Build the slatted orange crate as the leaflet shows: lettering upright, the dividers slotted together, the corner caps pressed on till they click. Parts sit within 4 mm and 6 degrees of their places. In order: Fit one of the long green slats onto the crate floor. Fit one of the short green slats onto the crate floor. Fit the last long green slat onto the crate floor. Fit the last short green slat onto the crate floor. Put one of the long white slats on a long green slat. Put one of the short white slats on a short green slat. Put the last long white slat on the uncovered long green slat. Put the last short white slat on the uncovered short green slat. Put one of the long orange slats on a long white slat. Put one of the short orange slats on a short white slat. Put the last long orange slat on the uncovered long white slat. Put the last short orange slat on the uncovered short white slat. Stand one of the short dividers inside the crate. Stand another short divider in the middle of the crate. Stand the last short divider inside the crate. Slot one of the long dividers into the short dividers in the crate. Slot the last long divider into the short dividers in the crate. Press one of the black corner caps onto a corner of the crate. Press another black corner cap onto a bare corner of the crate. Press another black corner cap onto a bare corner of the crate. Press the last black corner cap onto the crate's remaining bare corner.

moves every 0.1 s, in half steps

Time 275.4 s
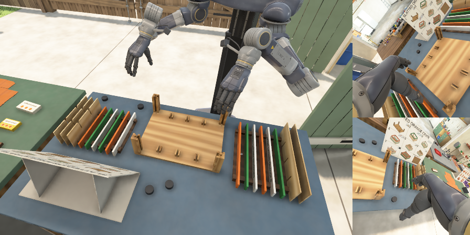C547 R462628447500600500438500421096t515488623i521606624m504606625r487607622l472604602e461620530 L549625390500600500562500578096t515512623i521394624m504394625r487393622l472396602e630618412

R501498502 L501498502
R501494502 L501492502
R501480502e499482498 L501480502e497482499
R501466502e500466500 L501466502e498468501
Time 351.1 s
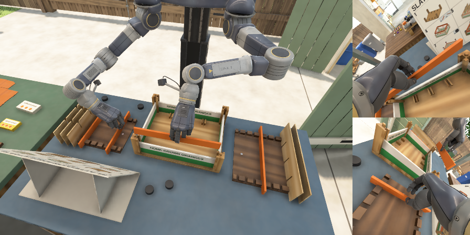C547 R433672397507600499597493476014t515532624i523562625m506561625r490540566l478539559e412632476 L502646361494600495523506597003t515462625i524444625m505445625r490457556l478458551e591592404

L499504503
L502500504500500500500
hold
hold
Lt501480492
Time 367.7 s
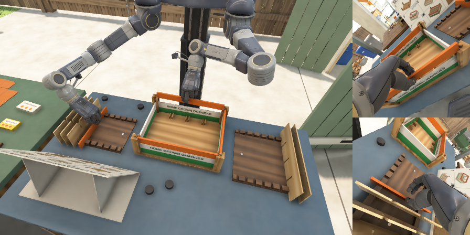C547 R404672404487599503596513476014t515532625i524561625m506562625r490540566l478540559e405623478 L515656426500600495528505596003t515462624i523444625m506444625r489457556l478458551e578597402

R493518504 L501530502497500495500
R495520503 L501530502
R497518504 L502522504t501487496i499506498m499507497
R501516502 L504510503t500496499i500502499m500502499
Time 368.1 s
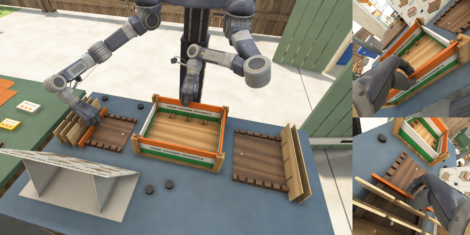C547 R402676405488599503596513476014t515532625i524561625m506562625r490540566l478540559e406624478 L514662426503600493528506596003t515462624i523444625m506444625r489457556l478458551e576601402

R501516502 Lt500501500i500499500m500499500
R503518501e503498496 Lt500502500i500498500m500498500
R503516501t500505500i500496500m500497501 L501500502t500503500i500497500m500497500
R502510504t500506500i500495500m500496501 Lt500504500i500496500m500496500
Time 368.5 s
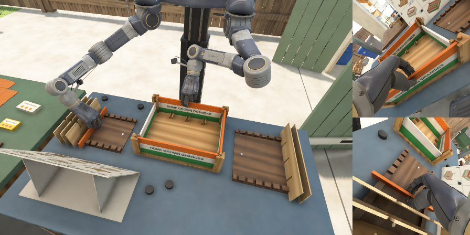C547 R402680404487599503596513476013t515533625i524561625m506561625r490540566l478540559e406625478 L515662426503600493528506596008t515465624i523441625m506442625r489457556l478458551e576600402

Rt500506500i500495500m500495500 L503494501t500504500i500496500m500495500r500502503l500502504
Rt500506500i500494500m500494500 L503462501503500501500r500502506l500501503e514480497
R503498501t500500499i500499500m500494500 L507434496508498502500t501500500i500501500m500500499r500500505l501502506e533462498
Rt500506498i499497499m500498499 L531434481509488504500t500499500m500501500r500500503
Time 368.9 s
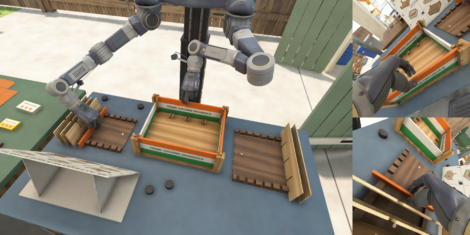C547 R402681405487599503596513476005t515536625i524556626m506556627r490540566l478540559e406625478 L515655426502600496528503596015t515468624i523438625m506438625r490459561l478460555e579596402

Rt501514494i499495497m500495496r500501498l501500498 L557450463507478505500r500500502l500500503
Rt502522492i498492497m499493495r500500497 L576474451504468503500r500500502l500500502
R503494501t502522492i498491496m499491495l501500497 L585492443502464499500r500500502e600486540
R501482502t502520492i498490496r500500497 L587500442500462500500r500500502e598488548
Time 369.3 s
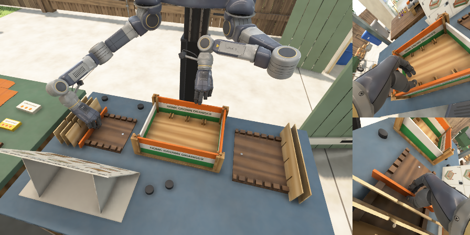C547 R402681405487599503596513476003t515539624i523556625m506557625r490540564l479540557e406625478 L530648415500600500506500600013t515467624i523440625m506439625r490459563l478461558e601592408

R503468501t502519493r500500497l500500498 L587502442500462500500l501500501e594492554
R502452504l500500498 L587504442500462500500r500500501e585492557
R504436503r500500497l500500498 L589502441499462498500r500501501e573492556
R517424498 L587502442497462499500e558492553
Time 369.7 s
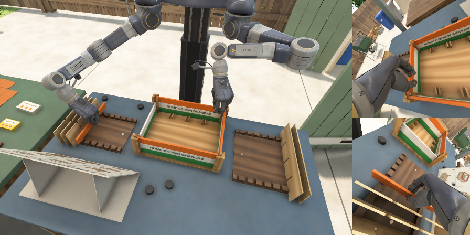C547 R402671405487599503596513476003t515539624i524556625m506557625r490540561l479540555e404622478 L549649402500600501477499597013t515467624i523440625m506439625r490459565l479461559e620591420

R533418494r500501497l500501498 L587502442498462501500r500501501e548492552
R547414491 L587502442500462500500
R561416488 L587500442499462498500
R571424489r500501498l500501498e499476480 L587502442499462498500e523498531
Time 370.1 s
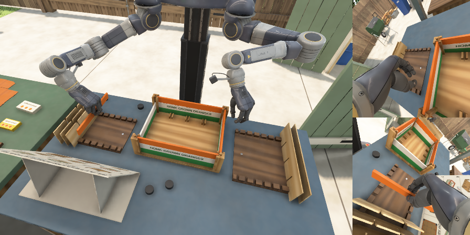C547 R412653402487599503596513476003t515539624i524556625m506557625r490541558l479541553e403618476 L567650388500600500450500587013t515467624i523440625m506439625r490460566l479461559e630590431

R579436494499498498500 L586502441500464500500e518496525
R589460500497498495500 L584502441498464501500e512502518
R596480506496500493500r499501499 L585500443497462499500e504500507
R600494508494500494500 L585500443499462498500e500502500
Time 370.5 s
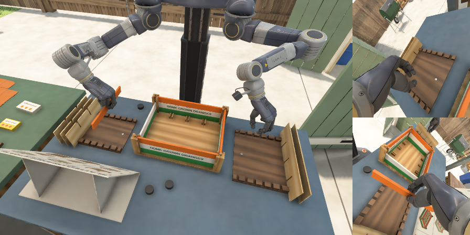C547 R432643401490599501597510476003t515539624i524556625m506557625r490542556l478541551e404617474 L586650375500600500428500569013t515467624i523440625m506439625r490460566l479461559e633590435

R601498512494500494500 L585502443499462498500e497502495
R601500512494500494500 L585502443500462500500e491508487
R600500510494500494500 L584500441497462499500e488504482
R599500511496500493500 L585502443497464499500e482506475
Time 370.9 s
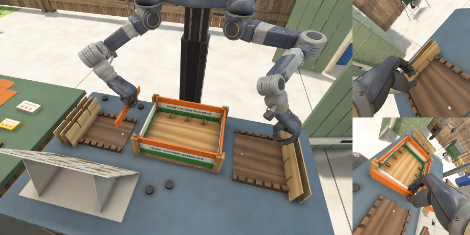C547 R454643403493600497597506476003t515539624i524556625m506557625r490542556l478542551e407623472 L605651361500600500411500545013t515467624i523440625m506439625r490460566l479461559e632590433

R589502509496500493500 L583504447499466498500e481506474
R560512507495500496500 L572514457499472498500e481510476
R532522505e512522498 L560524468499482498500e487516484
R512514505e507514501 L549528481497492499500
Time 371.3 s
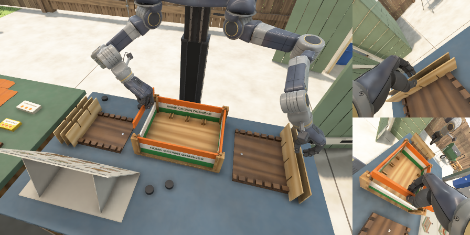C547 R469646403496600494597502476003t515539624i524556625m506557625r490542556l478542551e411626470 L622654351500600500403500526013t515467624i523440625m506439625r490460566l479461559e628592429

L536532492
R498498501499500498500 L521516498
R498500501 L508506502
hold
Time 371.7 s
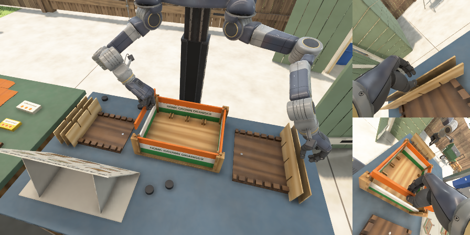C547 R469647404497600494597502476003t515539624i524556625m506557625r490542556l478542551e412628470 L627659349500600500403500525013t515467624i523440625m506439625r490460566l479461559e628595430

L496498502500500500500
hold
hold
hold
R497498504 L497496504
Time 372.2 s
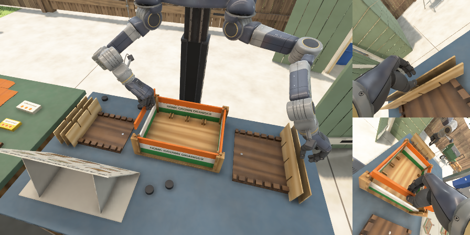C547 R469647403497600494597502476003t515539624i524556625m506557625r490542556l478542551e412628470 L627659349500600500403500525013t515467624i523440625m506439625r490460566l479461559e628595429

hold
R497500504
hold
hold
hold
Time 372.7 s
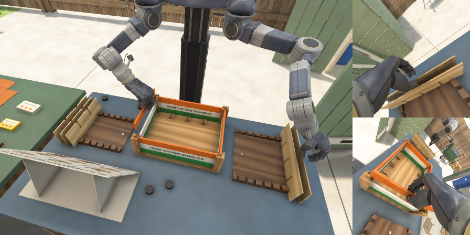C547 R469647404497600494597502476003t515539624i524556625m506557625r490542556l478542551e411628471 L627659349500600500403500525013t515467624i523440625m506439625r490460566l479461559e628595429

R498512501
R496526502502502499500
R497528504
R497524504
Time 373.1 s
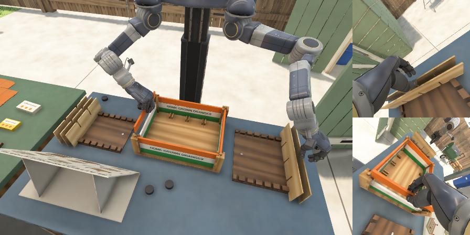C547 R469652404497600495597501475003t515539624i524556625m506557625r490542556l478542551e412630472 L627659349500600500403500525013t515467624i523440625m506439625r490460566l479461559e628595429

R499518503
R500514504502500499500
R499514503508500498500
R498516501510500497500
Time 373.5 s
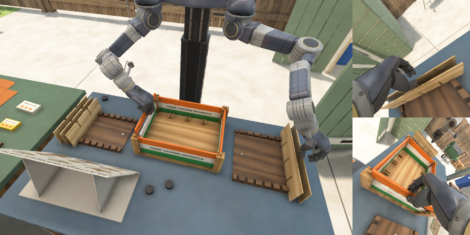C547 R468655404498600498597501475003t515539624i524556625m506557625r490542556l478542551e413632473 L627659349500600500403500525013t515467624i523440625m506439625r490460566l479461559e628595429

R500510500506500499500 L498498501
hold
hold
hold
R498514501499500498500
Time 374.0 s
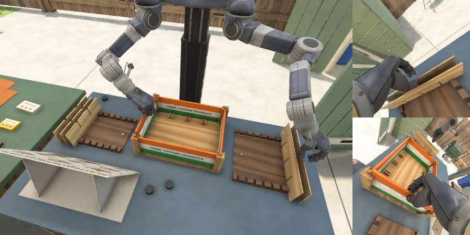C547 R469657404499600501597502475003t515539624i524556625m506557625r490542556l478542551e414632472 L627659349500600500403500525013t515467624i523440625m506439625r490460566l479461559e628595429

R498528501498500496500
R497530504
R497522504499500498500t502514495i498492497m500492496r500501500e501506506
R499510503t501505499i499497499m500497499
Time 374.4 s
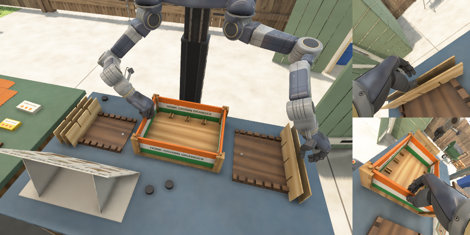C547 R468662404500600500597500476003t515539624i524556625m506557625r490542556l478542551e415635474 L627659349500600500403500525013t515467624i523440625m506439625r490460566l479461559e628595429

Rt500499500i500501500m500501500r500499500
Rt500498500i500502500m499502500r500499500
Rt500497500i500504500m500504500
Rt500496500i500504500m500504500
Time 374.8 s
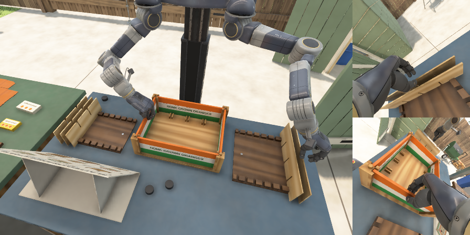C547 R468663404500600500597500475008t515536625i523559625m506559626r490542556l478541551e415635475 L627659349500600500403500525013t515467624i523440625m506439625r490460566l479461559e628595429

Rt500495500i500504500m500504500r500500503l500500503
Rr500499503l500499503
Rr500499507l501498506
Rl500499504
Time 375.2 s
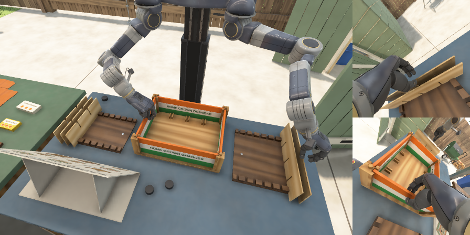C547 R468663404501600500597500475016t515531625i523562625m506563626r490541559l478541554e415635475 L627659349500600500403500525013t515467624i523440625m506439625r490460566l479461559e628595429

Rl500500503
Rr500500502l500500502
Rr500500502
Rr500500502
R499494503r500500502l501500501
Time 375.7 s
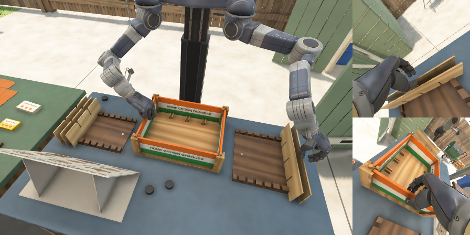C547 R468663404501600500597500475016t515531624i523562625m506563626r490540565l478540558e415635475 L627659349500600500403500525013t515467624i523440625m506439625r490460566l479461559e628595429

R499466503
R492438502t500501500m500499500l501499501
R462442502t501506499i500497500m500497499r500500499
R429462504t500501500i500499500m500499500r500499500
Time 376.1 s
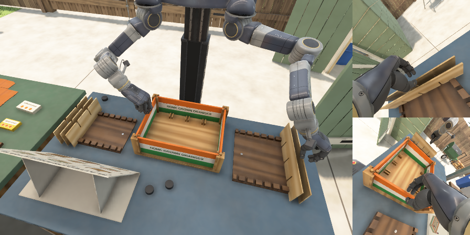C547 R465653404500600500597500476015t515532624i523562625m506562625r490540566l479539559e412631473 L627659349500600500403500525013t515467624i523440625m506439625r490460566l479461559e628595429

R406482502500500500500t500505499i500497499m500497499r500500499e475476520
R397494503t500498500i501500500m500500501r500500501e476478522
R395500504i501500500m501500500e480482518
R397500503i500501500m500501500e482480512
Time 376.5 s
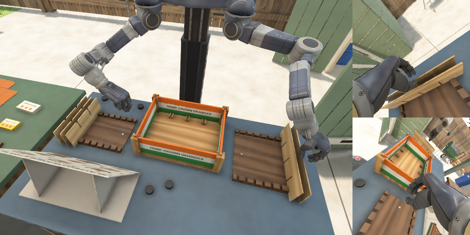C547 R441651404501600500597499476012t515533624i524561625m507561625r490540566l479539559e407627478 L627659349500600500403500525013t515467624i523440625m506439625r490460566l479461559e628595429

R399500502
R399498502
R397498503501498502500
R397500503
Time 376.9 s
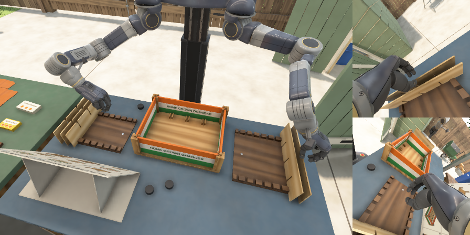C547 R418651405501600500597499476013t515532624i524561625m506561625r490540567l479539559e404622479 L627659349500600500403500525013t515467624i523440625m506439625r490460566l479461559e628595429

R400502503e486462491
R405506505e487460489
R421516506
R440528507
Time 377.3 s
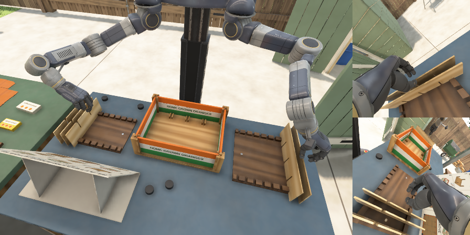C547 R401653405501600500597499476013t515532624i524561625m506561625r490540567l479539559e402615477 L627659349500600500403500525013t515467624i523440625m506439625r490460566l479461559e628595429

R455534508
R466532509
R480520506
hold
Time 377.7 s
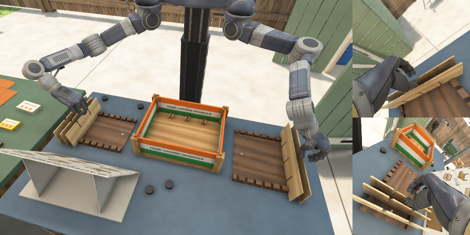C547 R392659407500600500597500476013t515532624i524561625m506561625r490540567l479539559e402614475 L627659349500600500403500525013t515467624i523440625m506439625r490460566l479461559e628595429

hold
hold
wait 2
R503498501
hold
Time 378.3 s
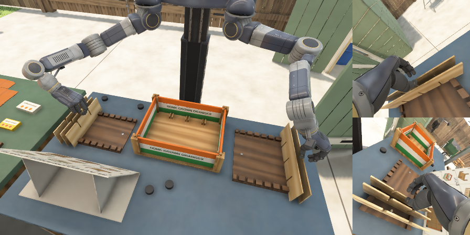C547 R393659407500600500597500476013t515532624i524561625m506561625r490540567l479539559e402614475 L627659349500600500403500525013t515467624i523440625m506439625r490460566l479461559e628595429

hold
hold
R500510504
R500520504497500499500
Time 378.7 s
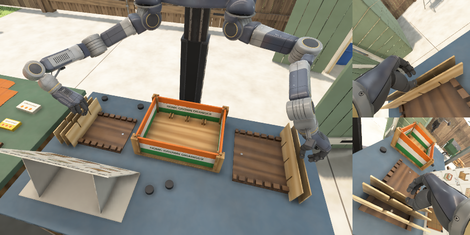C547 R393661407500600500597500476013t515532624i524561625m506561625r490540567l479539559e402614475 L627659349500600500403500525013t515467624i523440625m506439625r490460566l479461559e628595429

R500522504
R500520504
R499520503
R501518502
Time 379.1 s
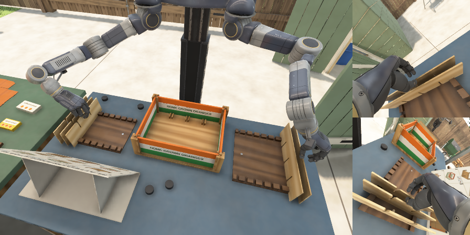C547 R393665407500600499597499476013t515532624i524561625m506561625r490540567l479539559e403617476 L627659349500600500403500525013t515467624i523440625m506439625r490460566l479461559e628595429

R501518502
R501516502
R501510502
hold
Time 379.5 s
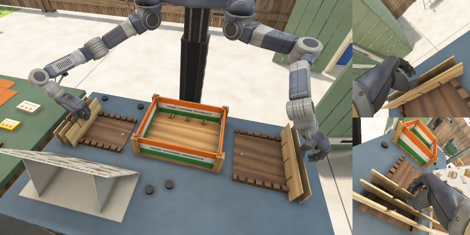C547 R393669407500600499597499476013t515532624i524561625m506561625r490540567l479539559e404618475 L627659349500600500403500525013t515467624i523440625m506439625r490460566l479461559e628595429

hold
Rt500503500i500497500m500496500
Rt500504500
Ri500496500m500495500
R501500502t500504500i500496500m500495500
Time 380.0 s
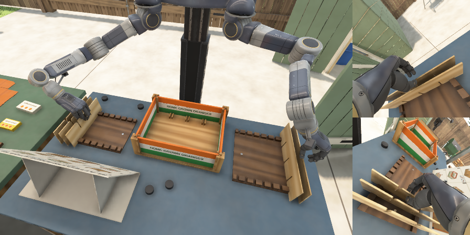C547 R393668407500600499597499476008t515535624i524558625m506558625r490540567l479539559e404618475 L627659349500600500403500525013t515467624i523440625m506439625r490460566l479461559e628595429

Rt500503500i500496500m500495500
Rt500503500i500496500m500495500
Rt500499500i500496500m500501500
Rt499500500m500499499
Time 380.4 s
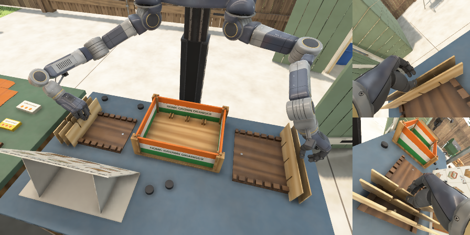C547 R393669407500600499597499476002t515537625i524554625m506554626r490540567l479539559e404618475 L627659349500600500403500525013t515467624i523440625m506439625r490460566l479461559e628595429

Rt500508498i499498499m500496498r500500499
Rt501516494i498495497m499492496r500500497l500500498
Rt502521492i498492496m499490495l501500497
Rr500500497
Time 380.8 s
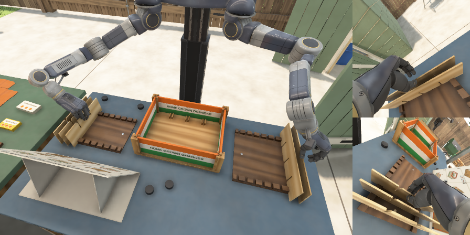C547 R393669407500600499597500476000t515539624i523553625m506553625r490540564l479539558e404618475 L627659349500600500403500525013t515467624i523440625m506439625r490460566l479461559e628595429

Rr500500497l501501497
Rm499490495r500500497
Rr500500497l500500498
Rr500500497l500500498
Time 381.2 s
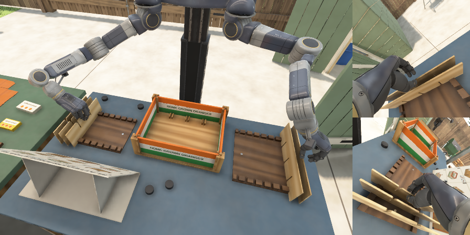C547 R393669407500600499597499476000t515539624i524553625m505553625r490540561l479540555e404618475 L627659349500600500403500525013t515467624i523440625m506439625r490460566l479461559e628595429

R499496503
R499484503t503518493r500501497l500501498
R502466504
R502448504e489478501
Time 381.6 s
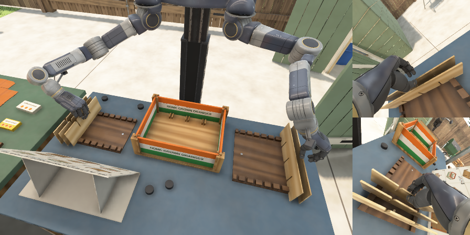C547 R393665407500600499597500476000t515539624i524553625m505553625r490540558l479540553e403617475 L627659349500600500403500525013t515467624i523440625m506439625r490460566l479461559e628595429

R504434503r500501499l500501499e487470500
R518422500
R536416495
R552414491r499501499l500501499
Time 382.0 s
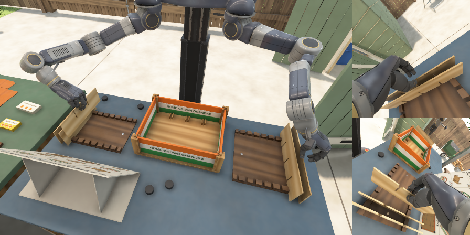C547 R396649406500600499597500476000t515539624i524553625m505553625r490541557l478541552e401612477 L626659349500600500403500525013t515467624i523440625m506439625r490460566l479461559e628595429

R564418489
R575428487e499482489
R584442487e494474494
R594464489e499490498
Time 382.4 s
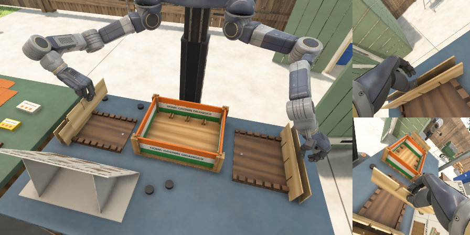C547 R413633403500600499597500476000t515539624i524553625m505553625r490542556l478542551e400608476 L627659349500600500403500525013t515467624i523440625m506439625r490460566l479461559e628595429

R602486491e506508490
R604496492498500496500
R604498492
R604498492
